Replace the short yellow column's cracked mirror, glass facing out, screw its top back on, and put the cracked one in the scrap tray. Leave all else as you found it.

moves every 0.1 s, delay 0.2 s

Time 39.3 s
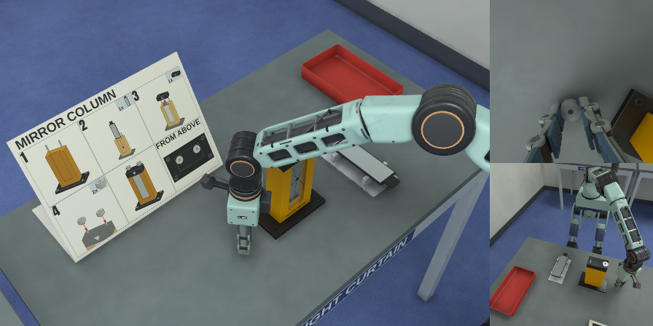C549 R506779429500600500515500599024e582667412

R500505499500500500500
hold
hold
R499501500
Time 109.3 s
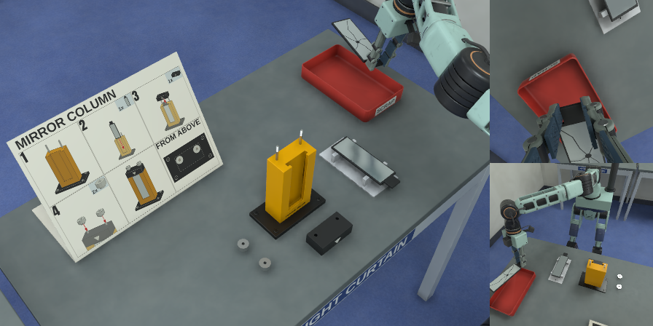C549 R590744538489598514412497452029e603672440

R502537513499494498500
R499529507
R497518503
R497507501
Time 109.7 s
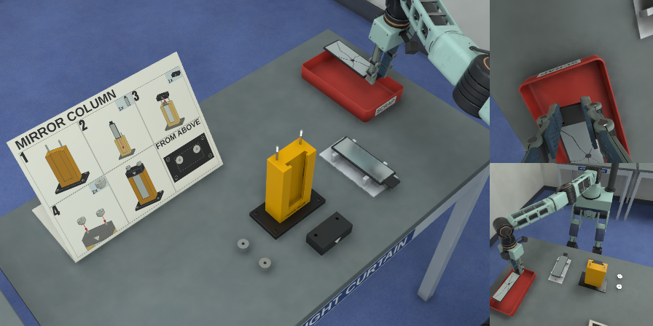C549 R592761544493599510418500442029e615685450

hold
hold
hold
hold
R500508500
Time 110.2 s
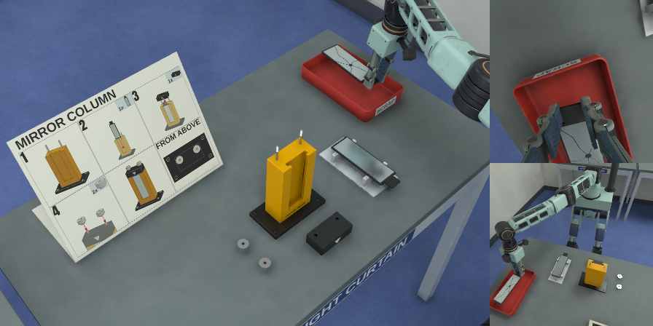C549 R591762544493599511418500443029e614686450

R500516501
R499523501
R499524501
R500524501
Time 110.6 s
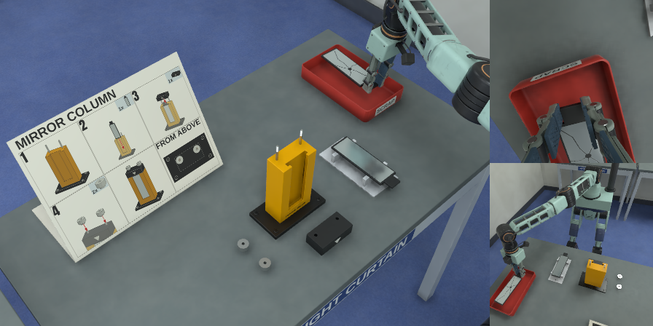C549 R591768544493599510418500443029e615689451

R500520501
R500515500
R499510500
hold
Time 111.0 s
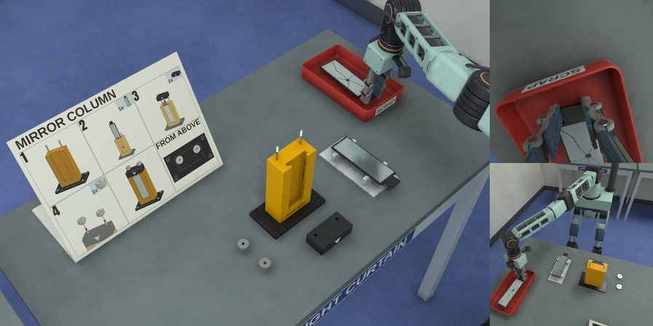C549 R591776544493599511418500443029e617694452

R500501501
hold
hold
R500500500500500500515
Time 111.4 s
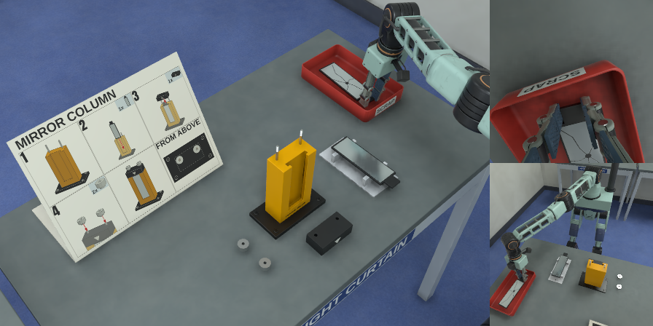C549 R591778544493599511418500443029e618695452

hold
hold
hold
hold
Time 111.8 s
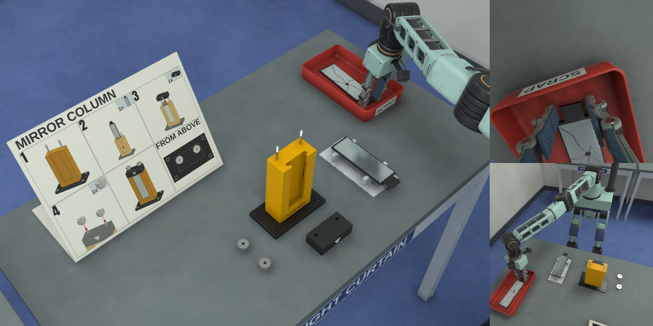C549 R592778544493599511418500443044e618695452

hold
R500490500
R500479499
R502465495500499500500
R503457490501497501500
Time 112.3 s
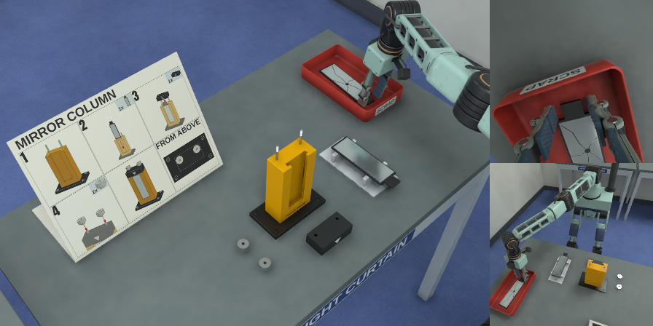C549 R591773544493599511418500443044e616692451

R504455482502494501500
R506460474503491502500
R507465465503490502500e465462461
R507470455503489502500
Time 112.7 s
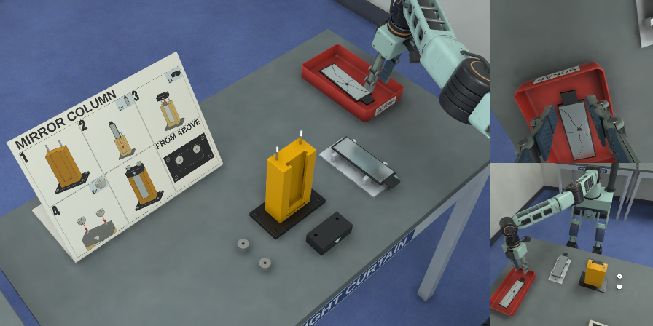C549 R593755537488598513423500436044e602675440

R505478448502490502500
R505487444501493501500
R504494442500498500500
R502499440499502499500e480483450
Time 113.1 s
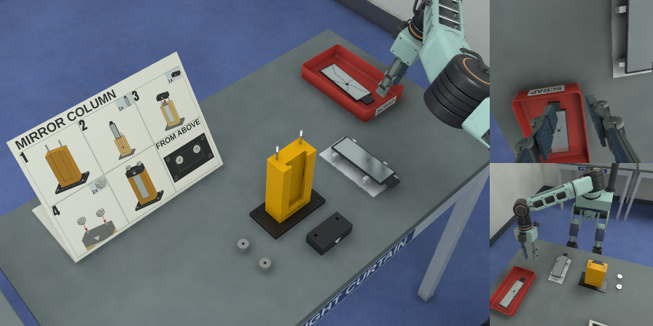C549 R595745513482597517433500426044e589659420

R500505441498504499500
R499510442498506498500
R498516444497507498500
R496522446497506498500e488503456
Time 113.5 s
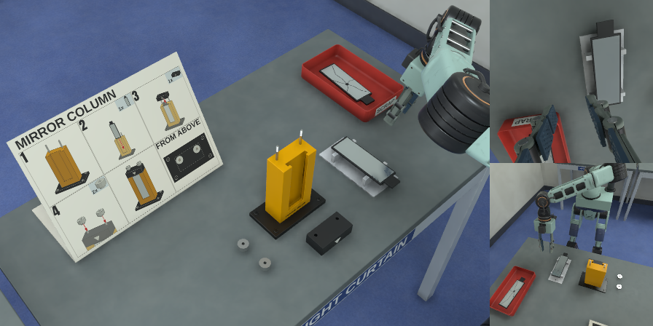C549 R595746490483597517429500430044e582652397

R495527455498504498500
R495529466499502499500
R497527479
R499523490
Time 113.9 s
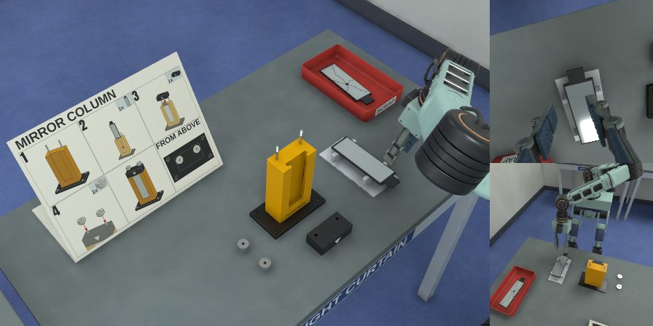C549 R593757471486597517424500435044e578654382

R499514497499500499500
R500506499
hold
hold
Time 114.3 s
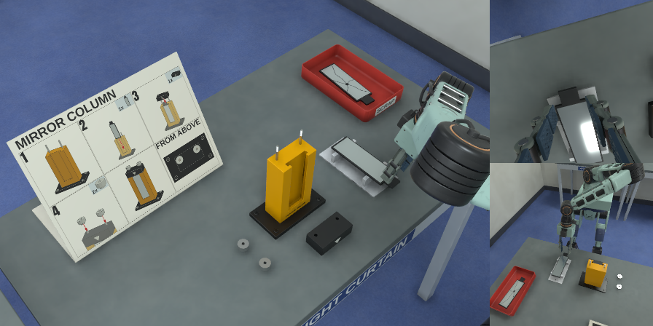C549 R593763468487598516424500435044e577657381

R500501500e499503499
R501506498e498506500
R502511497500501501500e497507501
R502515498
R501517498
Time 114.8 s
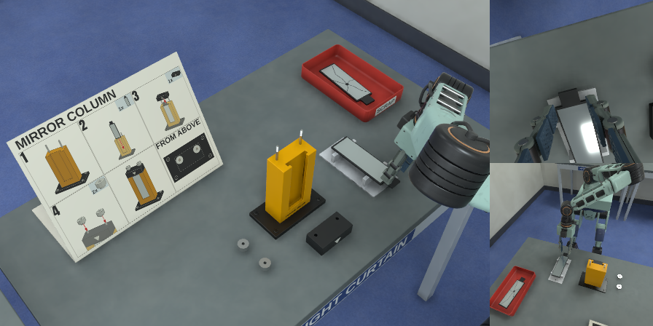C549 R593766468486598516424500435044e576659381

R500514499
R500511500
R501506500
R500502500
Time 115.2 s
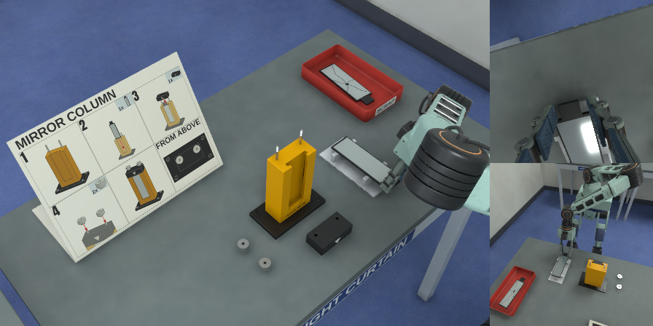C549 R593771467486598516424499435044e575662383

hold
hold
R500500500500500500460
R500500500500500500460
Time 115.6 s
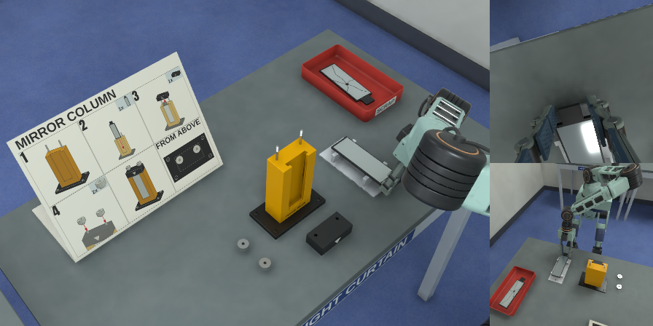C549 R594772467486598516424500436044e575662383

R500500500500500500460
R500500500500500500465
hold
hold
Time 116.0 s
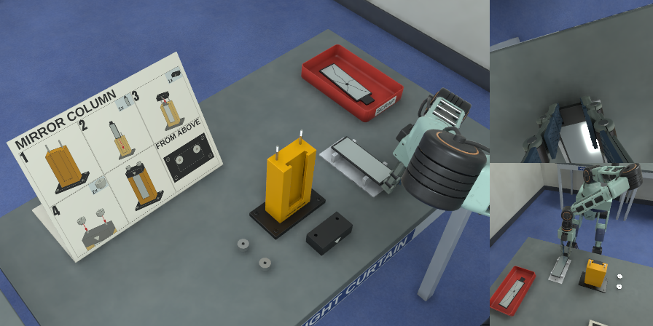C549 R594772467486598516424500436029e575662383

hold
hold
R500489500
R500478500
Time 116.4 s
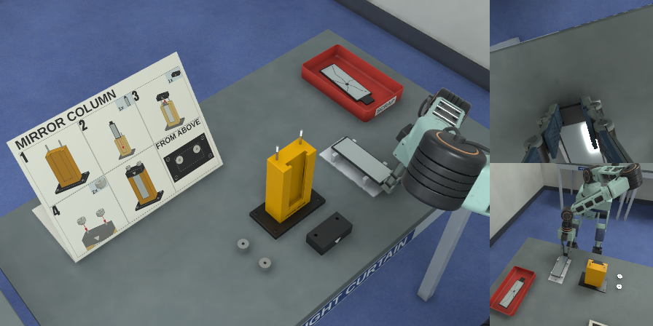C549 R594772467486598516424500435029e575662383

R499468501e505483491
R497462503501502502500e507481489
R494453505503508505500e510475485
R491446506505514510500e513470480
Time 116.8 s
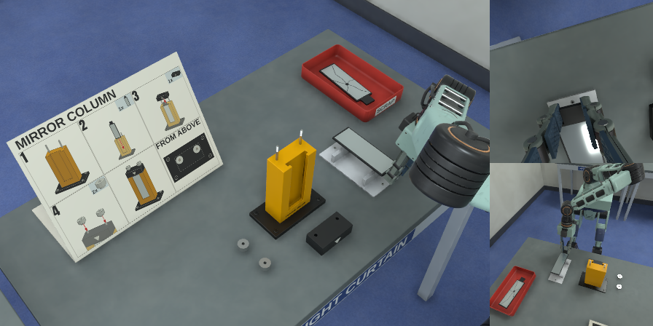C549 R593760468485597517423499436029e577655380

R488445505506520515500e516468476
R487446505506525520500e518470472
R486450504505527523500e519474471
R485455502504527525500e519477471
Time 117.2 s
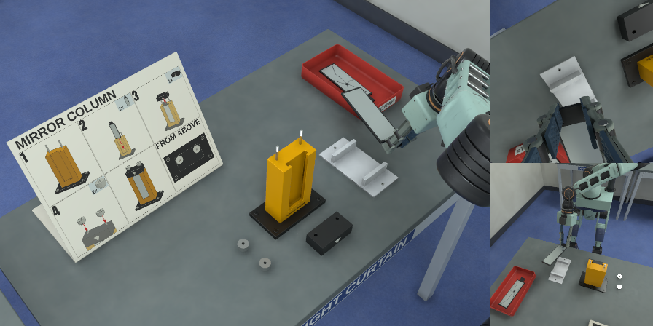C549 R588737470473591531409486460029e583642369

R485461500503525526500e518480473
R485465499501524527500e518483475
R485468498499524529500e518485477
R485470497497522529500e517487479
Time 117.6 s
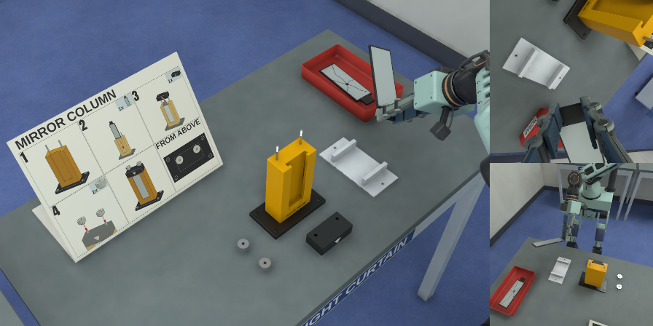C549 R580717471454573551415447499029e592633357

R484471496495520530500
R483473495494519530500
R483476494492518530500
R483477493491517531500
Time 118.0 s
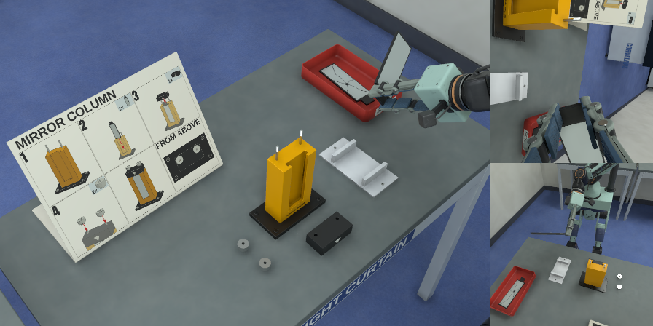C549 R574706469445556561445420523029e599627349

R483478493489516531500
R482480491488514530500e514494488
R481482490486513530500e514494489
R480483490485513530500
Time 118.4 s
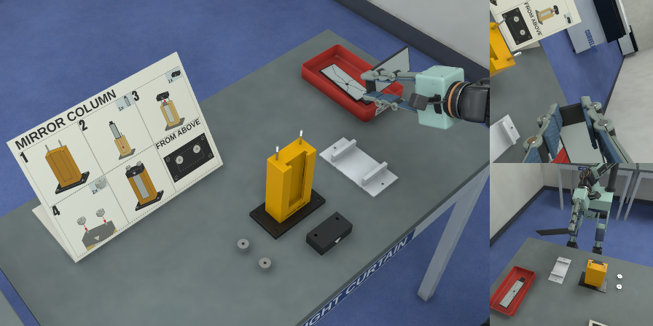C549 R567696466439540568494411546029e607623343

R480484490483512530500
R479486488482511530500
R477487487481511529500
R475489486481510528500
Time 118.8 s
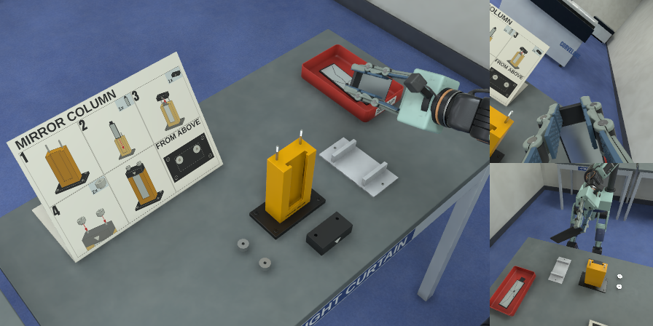C549 R558689462437529572541433562029e614619340

R474492486480509528500
R471494486480509528500
R467498485483508524500
R465504485486506518500
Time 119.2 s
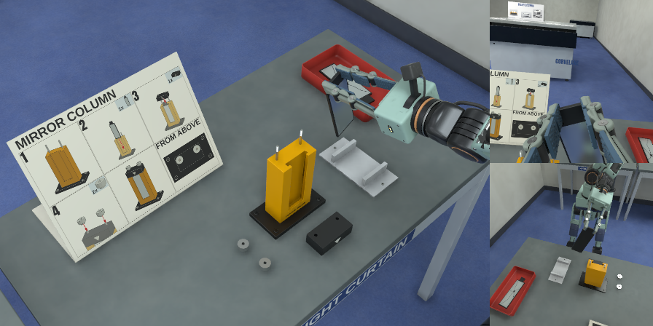C549 R546686456436523574570478568029e618617339

R472511489492503510500
R483513494
R494509498
hold
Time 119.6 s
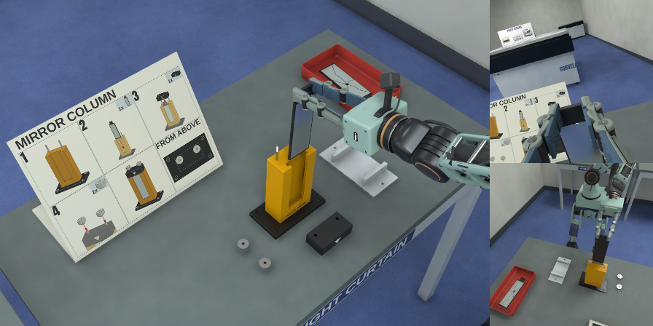C549 R535690452437521575576499565029e612623336

R500500500
hold
hold
R501498501499500500500
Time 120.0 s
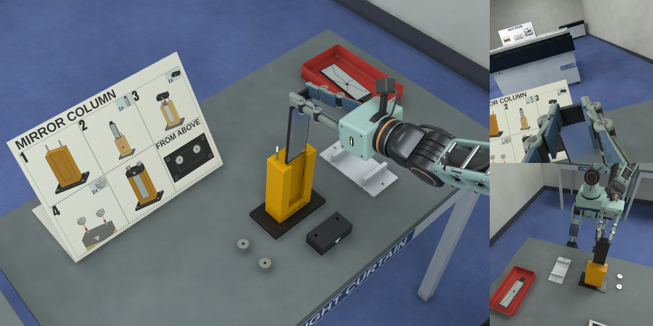C549 R534690452437521574576499565029e611623336

R502498501499499499500
R501499501
R501501501
R500503500
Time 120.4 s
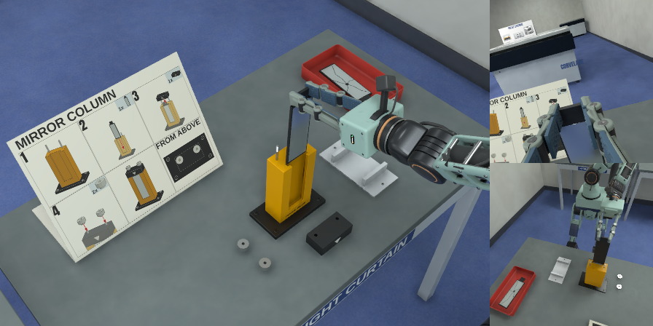C549 R535690452436523574575499566029e613621338

R500505500e494506496
R500505500e493507496
R500504500e495504498
R500503500e498502500
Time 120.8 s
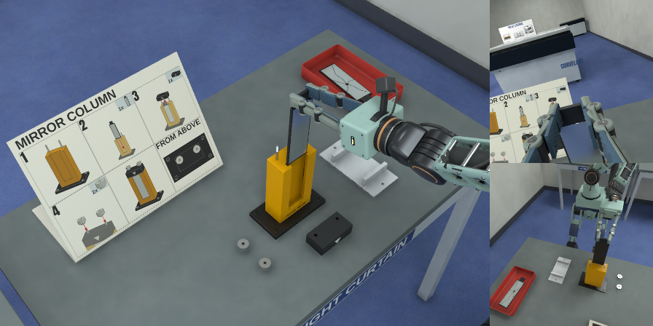C549 R535692452436523574575499566029e611623337

Re500501500
hold
hold
R500508500
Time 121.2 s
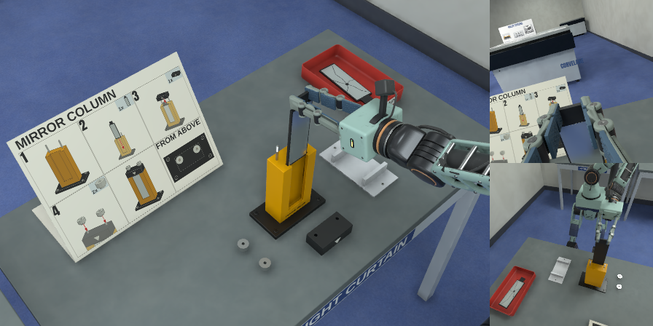C549 R535693452436523574575499566029e610623337

R500518500
R499527500
R499531499
R500532499
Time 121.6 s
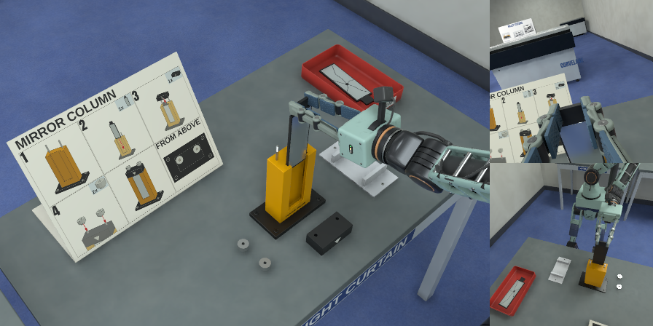C549 R535699452436523574575499566029e605628337

R500533500
R500533500
R500533499
R499533499
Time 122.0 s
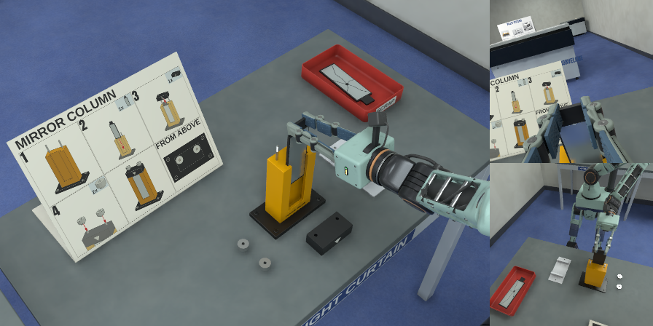C549 R535714452436523574575499566029e595638337

R499532500e481531498
R499525500e486525498
R499520499e490518500
R499513499e494511501
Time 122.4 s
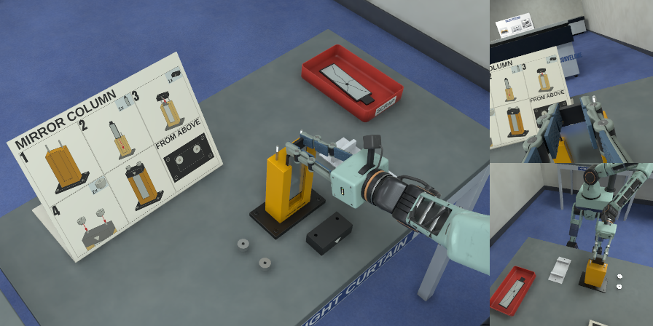C549 R535727452436523574575499566029e587650336

R499509499e496507501
R499504499e498503501
Re500500501
hold
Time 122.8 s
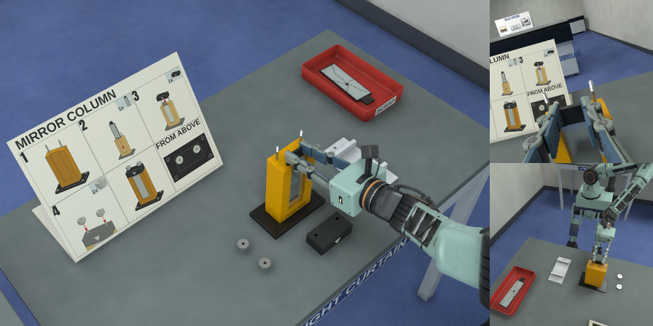C549 R535731452436523574576499565029e585654337

hold
R499500499500500500515
hold
hold
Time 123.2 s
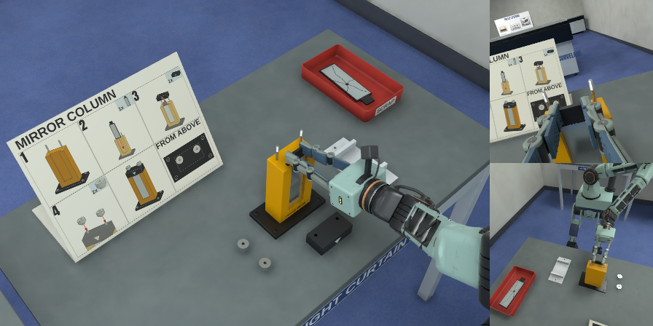C549 R535731452436523574576499565034e585654337

hold
hold
hold
R506498494
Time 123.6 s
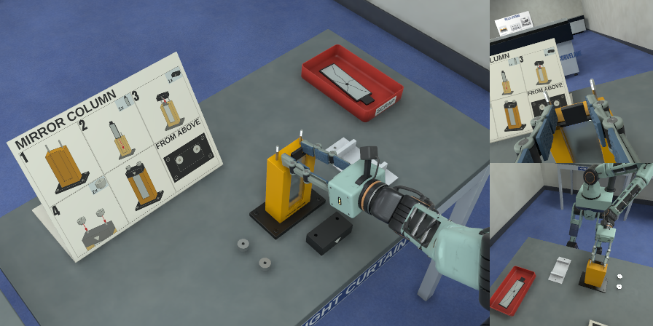C549 R535731452436523574576499565044e585654337

R512496487499500500506
R519495479496500497500
R523497476491500492520
R522504479483501486500
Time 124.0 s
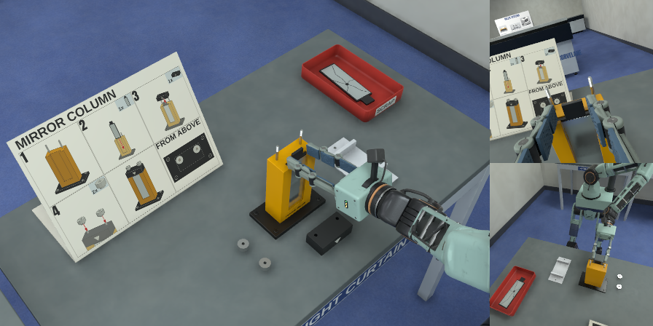C549 R541730445437528573576499565052e590648334

R518511485477501480522
R516514489475500478500
R515514491475500479520
R511516494479500481500
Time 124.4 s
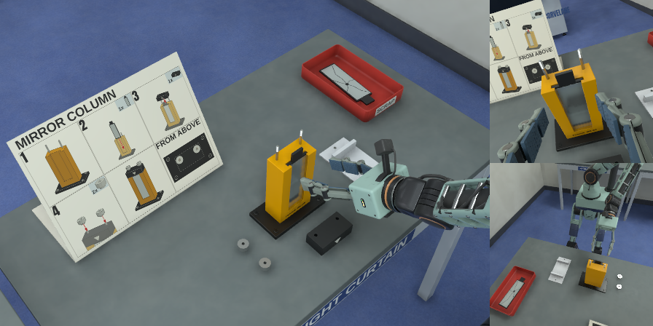C549 R548735438451565558576500565080e607622347

R507517497482500484500
R505518498484500486511
R504522500485500487500
R503529500484500487500
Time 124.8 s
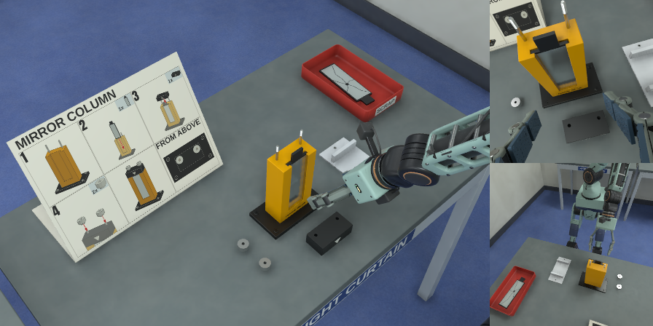C549 R551742436467586540577499564096e614612371

R501535500483500486509
R501538500482500486500
R501541500481500486508e474533547
R501535501484500488500
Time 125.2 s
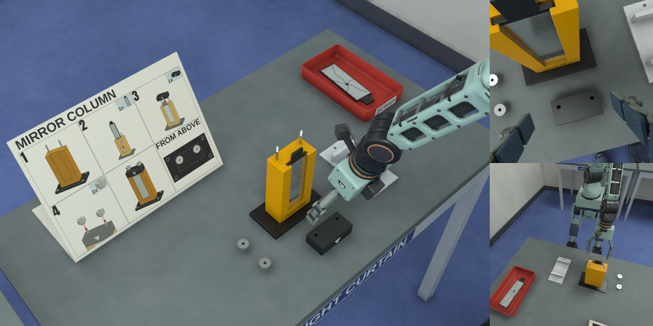C549 R552756436487598518577499564110e607619392

R500524500489500492500
R501511500495500496500
R501504500498500499500
hold
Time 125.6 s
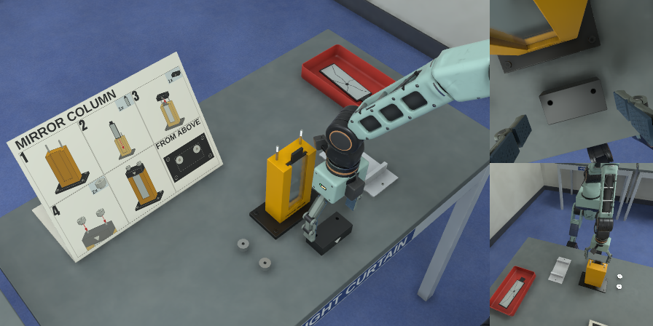C549 R552767436500600500577500564115e600630403

R500500500
R500500500
R500506501
R500513501501500500500
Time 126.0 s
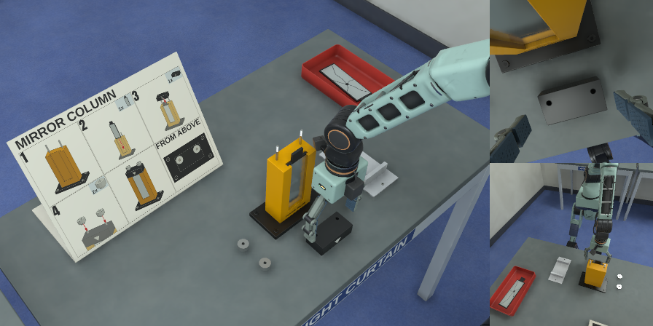C549 R552768436500600500577500564114e600630404

R500518501
R500519501
R500517501
R500514500
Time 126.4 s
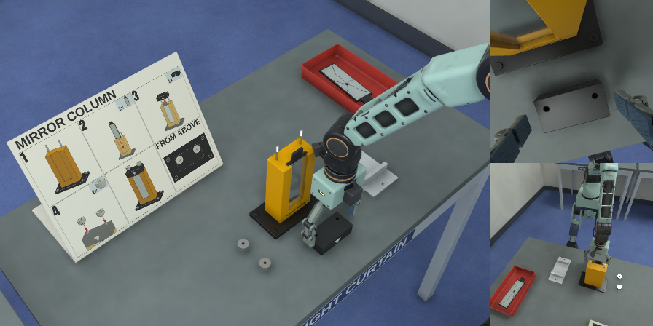C549 R553775437500600500577500564114e597634405

R500508499
R500503500
hold
hold
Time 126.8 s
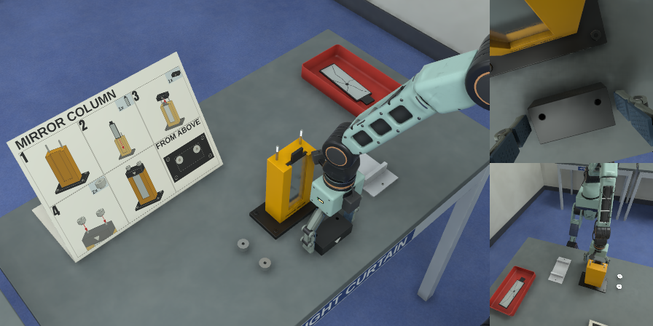C549 R553778437500600500577500564114e595637406

R500500500500500500472
R500500500
hold
hold
hold
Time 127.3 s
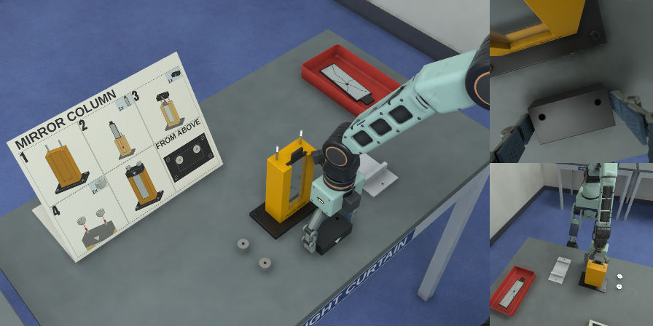C549 R553778437500600500577500564096e595637406

hold
hold
hold
R500490500
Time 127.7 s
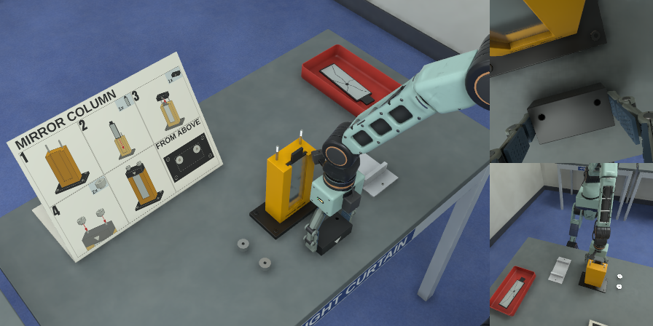C549 R553778437500600500577500564096e595637406

R500477500
R500461500
R501451499
R501446499
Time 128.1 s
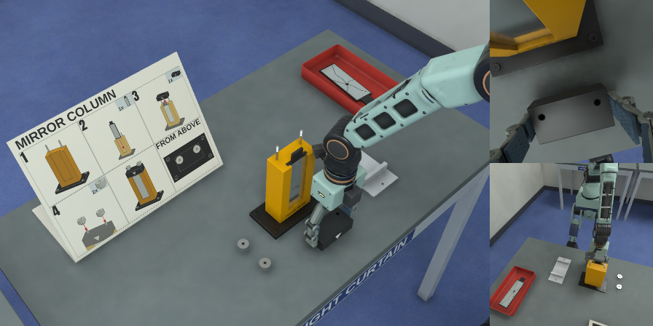C549 R552769437500600501577500564095e599631404

R501444500
R500443501
R501443500
R501444500
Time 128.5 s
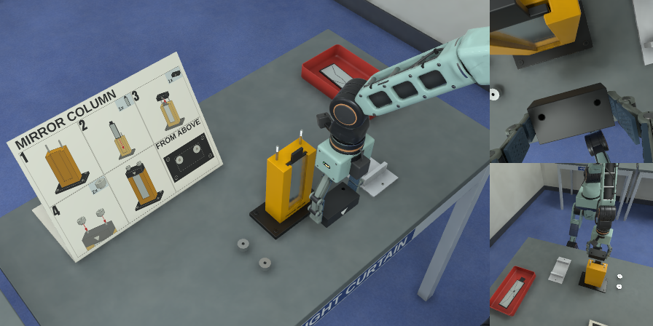C549 R552745437500600501577500564095e610619398

R499445501
R491448508
R481455516
R470471526
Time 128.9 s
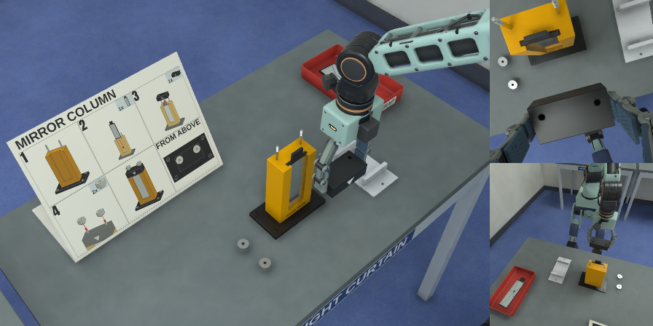C549 R551721438500600501577500564095e618613394

R463488533500499500500
R460499535
R463505531
R476512521
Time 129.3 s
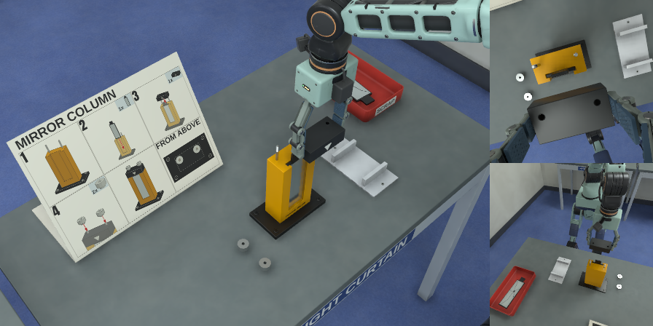C549 R537713451501600500576500565095e607623402

R488516510
R496511503
hold
hold
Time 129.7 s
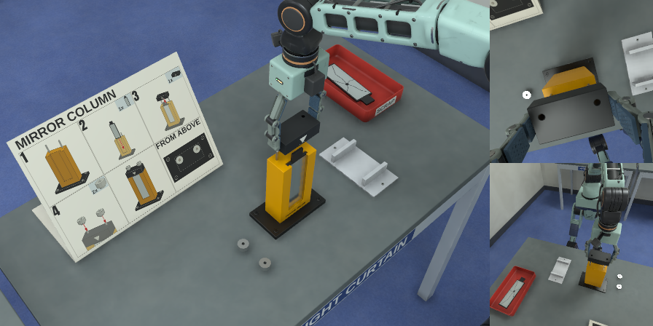C549 R530719457500600500576500565095e601631407

hold
hold
R501501500
R501502501
hold
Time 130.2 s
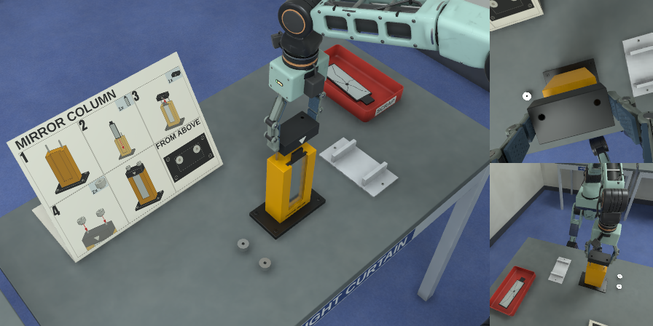C549 R530719457500600500576500565095e601631407

R500502500
R500503500
R500504500
R500505500
